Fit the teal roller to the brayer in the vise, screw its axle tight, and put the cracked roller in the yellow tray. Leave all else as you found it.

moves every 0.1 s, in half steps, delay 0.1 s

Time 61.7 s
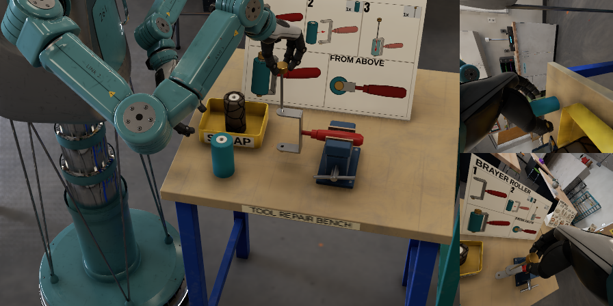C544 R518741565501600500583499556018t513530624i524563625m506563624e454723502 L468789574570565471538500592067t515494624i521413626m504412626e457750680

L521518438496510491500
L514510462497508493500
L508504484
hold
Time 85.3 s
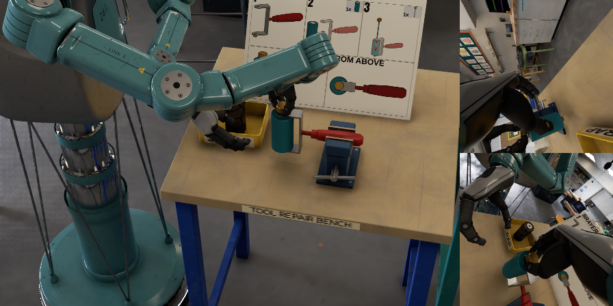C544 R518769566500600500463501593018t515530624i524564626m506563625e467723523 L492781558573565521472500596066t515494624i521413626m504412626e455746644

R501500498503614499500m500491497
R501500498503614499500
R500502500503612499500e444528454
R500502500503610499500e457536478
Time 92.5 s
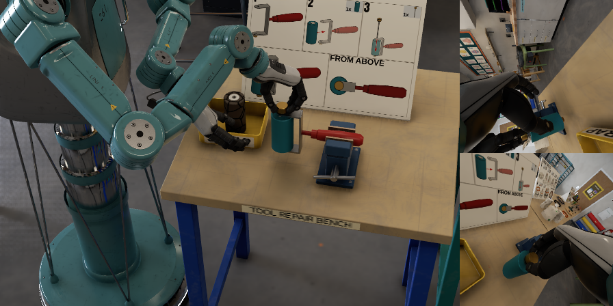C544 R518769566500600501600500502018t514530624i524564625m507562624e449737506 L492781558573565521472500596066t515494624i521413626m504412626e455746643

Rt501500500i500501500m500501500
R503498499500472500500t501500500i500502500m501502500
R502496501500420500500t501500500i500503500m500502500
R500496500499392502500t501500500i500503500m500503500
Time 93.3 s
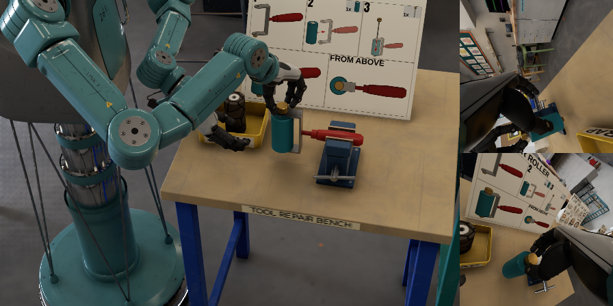C544 R518768566500600499566501575032t515523624i524570625m507570625e449729501 L492781558573565521472500596066t515494624i521413626m504412626e455747644

R503498499502392501500
R503498502502390501500
R502500501500386500500
R499504502500384500500t500506500i500495500m500496500
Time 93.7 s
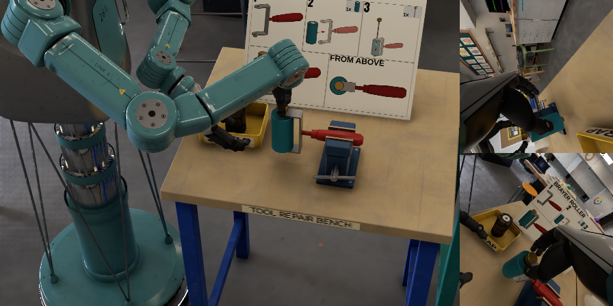C544 R518768566500600500492500600033t515523624i524571625m507571625e460726512 L492781558573565521472500596066t515494624i521413626m504412626e455747643

R499504502500384500500t500510500i500490500m500490500
R499502502500410500500t500504499i499499500m500499500
R500498500498454499500t499500500i499500500m500500501
Rt500499500m500496500
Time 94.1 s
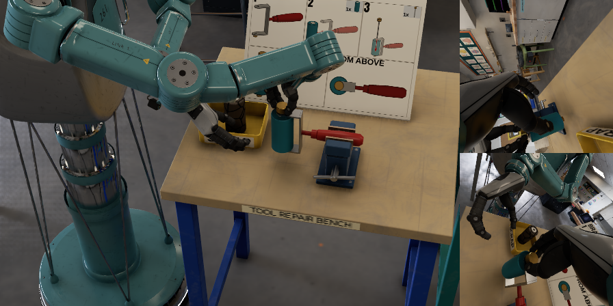C544 R518769566501600501436499577024t515527624i524567625m507567625e470719529 L492781558573565521472500596066t515494624i521413626m504412626e455747643

Rt500504499i500496499m500497499
Rt501512498i500493499m499494498
Rt502517495i499491498m499492497
R501502498500526500500t501510497i499495499m500495498
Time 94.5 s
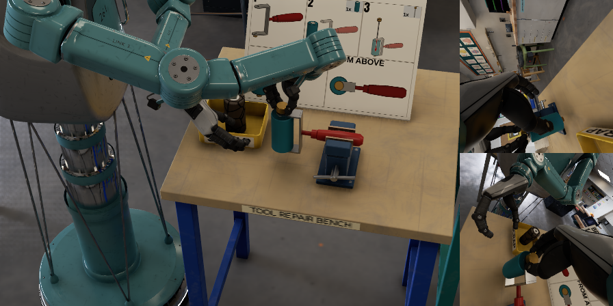C544 R518769566501600500435500576019t515530624i524565625m506564625e470719529 L492781558573565521472500596066t515494624i521413626m504412626e455747643

R500502500500570500500t501510497i499493498m500494498e465526427
R500502500500602500500t500511497
R501502498502614501500t500513497i499492498m500494498
R501502498502614501500t501515496i498491498m500493498
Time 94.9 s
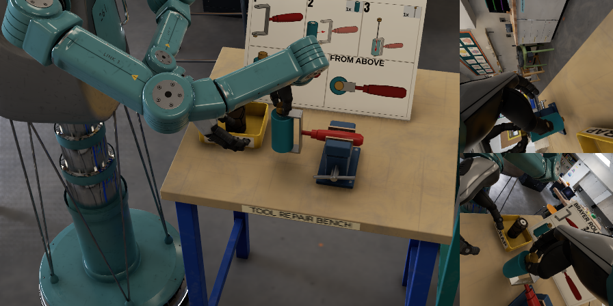C544 R518769566501600499493501600018t515530624i524564625m506564625e460725512 L492781558573565521472500596066t515494624i521413626m504412626e455746644

R501502498503612499500t501516495m500493497
R500502500503610499500e443530456
R500502500503610499500e453548485
R502502501503612499500
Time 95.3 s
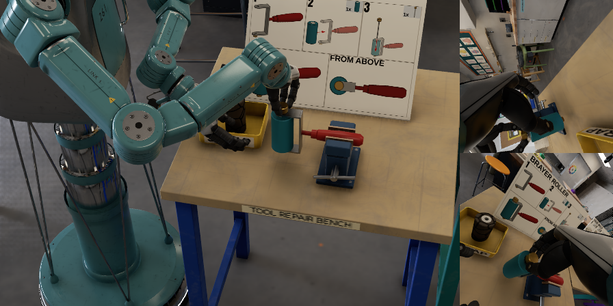C544 R518769566500600499559501581018t515530624i524564625m507563625e451729503 L492781558573565521472500596066t515494624i521413626m504412626e455746644

R502502501501614498500
R503502499500614500500
R503502499500614500500
R503500499500598500500t502510498i499495499m500496499e530524563
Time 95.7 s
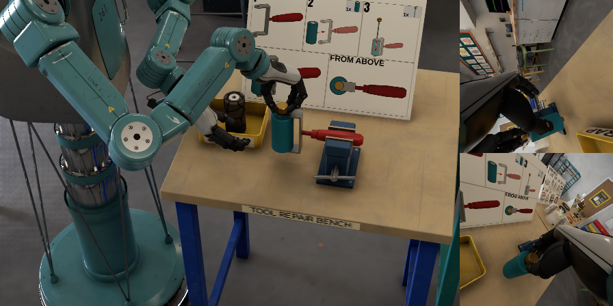C544 R518769566500600501599500512018t514530624i524563625m507563624e447738506 L491781558573565521472500596066t515494624i521413626m504412626e455746644

R503500499498558499500t500502500i500499500m500499500
R503500499498504499500t501500500i500501500m500501500
R503500499497444501500t501500500i500503500m500502500
R501500498497402501500t501500499i500503500m500503500
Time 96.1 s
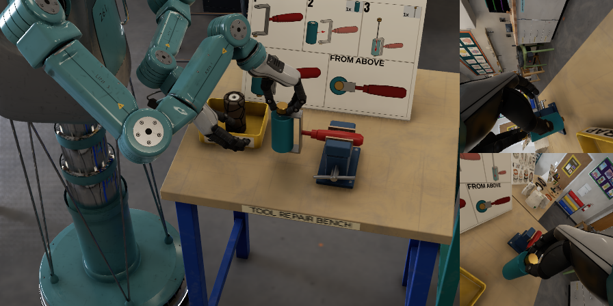C544 R518769566500600500600500494022t515527625i524564625m507564625e450740511 L492781558573565521472500596066t515494624i521413626m504412626e455746643

R501498498500386500500t500499499i500504500m500503500
R501496498500384500500t499496499i500506500m500506500
R500496500500388500500t500495500e509454473
R500498500502392501500
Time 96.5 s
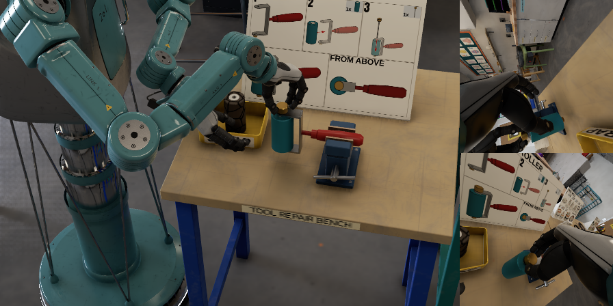C544 R518768566500600499573501568031t515524624i524570625m507570625e448732502 L492781558573565521472500596066t515494624i521413626m504412626e455746644

R503498499502392501500t500499501
R502498501503390499500
R502500501501388498500
R502502501500386500500t500503500i500497500m500498501
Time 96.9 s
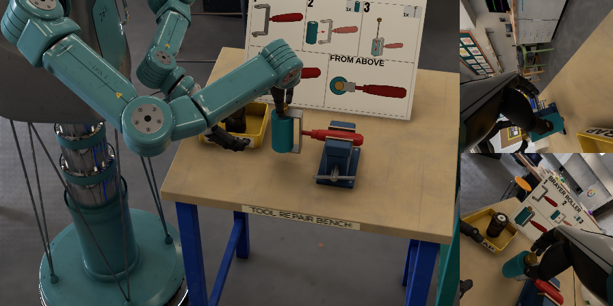C544 R518768565500600500513500599034t515522625i524571625m507571625e455728506 L492781558573565521472500596066t515494624i521413626m504412626e455746643

R501504503500384500500t500506500i500492500m500492501
R499502502498392499500t500506500i500490500m500490500
R497500501497430501500t500505500i500495500m500494500
Rt500505500i500500499m500499500
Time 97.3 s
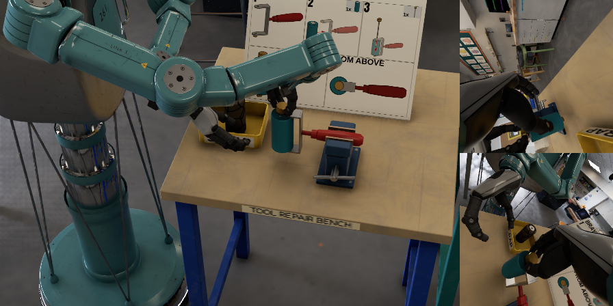C544 R518769566500600501437499578021t515528625i524564626m507563626e470720528 L492781558573565521472500596066t515494624i521413626m504412626e455746644

Rt501504499i499497499m500498499
R501502498498508499500t501511496i499493498m499494497
R501502498498546499500t502515495i499490498m499490496
R501502498500588500500t502517494i499490497m499490496e450536409
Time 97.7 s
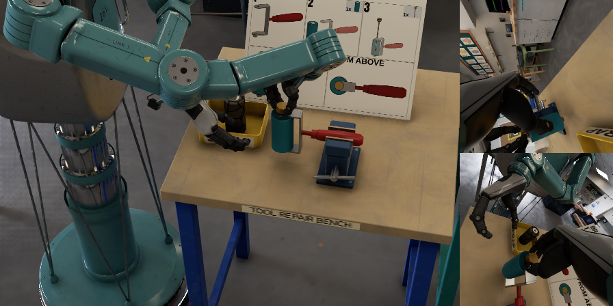C544 R518769566501600500446501584018t515530624i524564625m506562625e468721525 L492781558573565521472500596066t515494624i521413626m504412626e455746644

R500500496502610501500t502517495
R499500497502616501500
R501500498501614498500
R500500500501612498500
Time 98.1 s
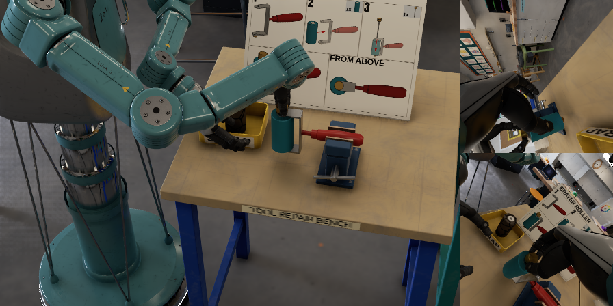C544 R518769566500600499523501597017t515530624i525563625m505562625e455728506 L492781558573565521472500596066t515494624i521413626m504412626e456747644

R500500500503608499500e451520461
R500500500503606499500
R500500500503608499500
R500500500503612499500
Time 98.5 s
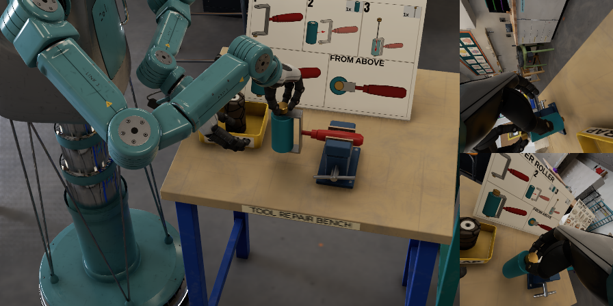C544 R518769566500600500585500553017t515530624i525563625m505561625e448732502 L492781558573565521472500596066t515494624i521413626m504412626e455746644

R502500501501614498500
R502500501500614500500t502515495m500493497
R502500501500584500500t501507498i499496499m500497499
R503500502500538500500t500501500i500501500m500501500
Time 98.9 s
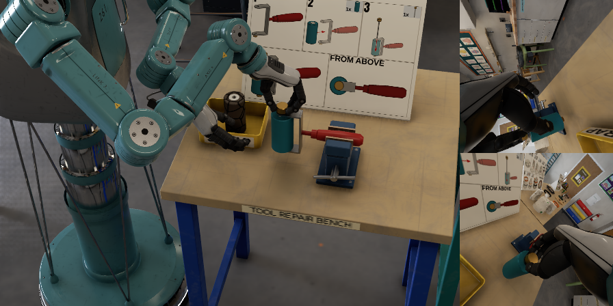C544 R518769566500600501599500486018t514529624i525563625m505561625e450738510 L492781558573565521472500596066t515494624i521413626m504412626e455746643

R502498501498478499500t501500500i500502500
R502498501497424501500t501500500i500503500m500502500
R500498500499392502500t501499500i500503500m500502500
R501496498502384501500t500497500i500504500m500504500
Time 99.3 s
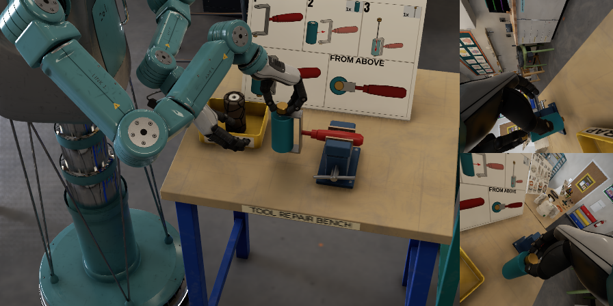C544 R518769566500600499598500522023t515527624i525565625m505564625e449736505 L492781558573565521472500596066t515494624i521413626m504412626e455746644

R501494498502386501500t500494500i500506500m500508500
R503496499501392498500t500496500m501507500e515458483
R503498499501392498500
R503498499502392501500i499501500
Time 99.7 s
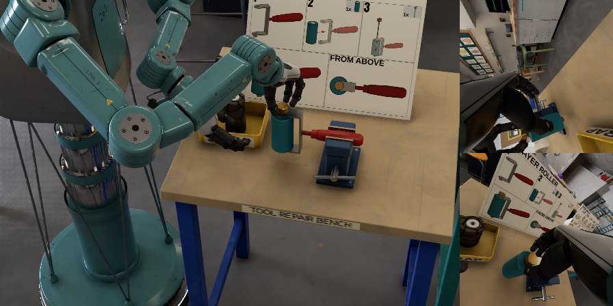C544 R518768565501600499553501585034t515522624i525571625m506571625e451728502 L492781558573565521472500596066t515494624i521413626m504412626e455747644

R502498501502388501500
R501500503502386501500
R499502502500386500500t500506500i500496500m500495500
R499504502498386499500t500511500i500490500m500490500
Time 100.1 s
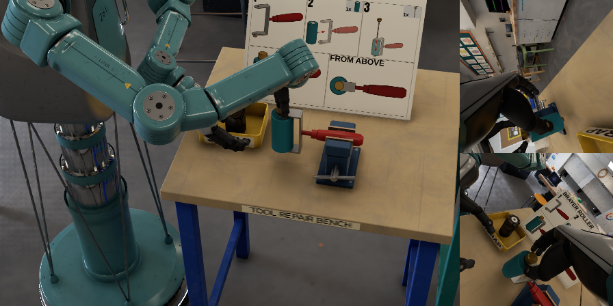C544 R518769566501600500474500596032t515523624i524571625m506571625e463724516 L492781558573565521472500596066t515494624i521413626m504412626e455747643

R499502502500406500500t500503500i500499500m500499500
R499500502499448502500t501508498i500497499m500497499
R500498500t501513496i499495499m500495498
Rt502518494i499492498m500492497
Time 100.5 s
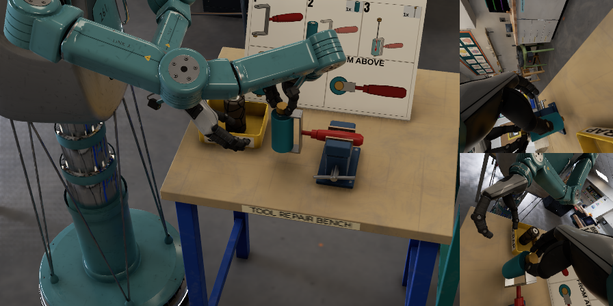C544 R518769566500600501435499576022t515529624i524566625m506566625e470719528 L492781558573565521472500596066t515494624i521413626m504412626e455746643

hold
Rt502516495i499492498m499492497
Ri499493498
R500500500500522500500
R500500500498564499500m500493498
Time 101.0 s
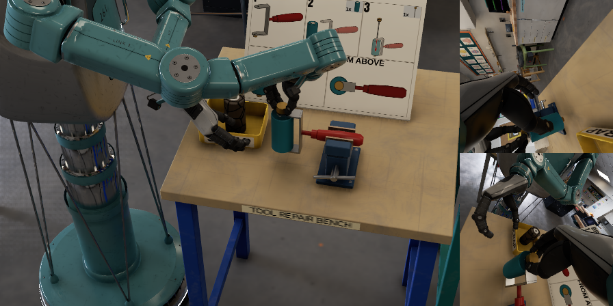C544 R518769566500600500437500577018t515531624i524565625m506564624e470719527 L492781558573565521472500596066t515494624i521413626m504412626e455746644

R500500500500600500500e442536399
R501500498503614499500
R500500500503614499500
R500500500501612498500
